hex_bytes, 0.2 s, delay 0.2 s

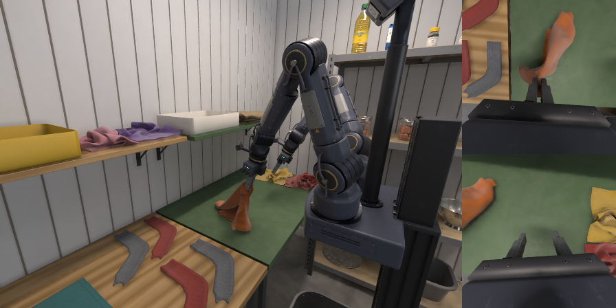R 250 416 1176, -44 88 17, 36 0 93, 54. L 75 371 847, -21 96 16, 61 0 80, 6. Base. Camera 585, 0 27 96, 100 -1 0

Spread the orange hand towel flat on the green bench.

7F47807A085F86B75876687087A6D080584C7F1F0E800800800
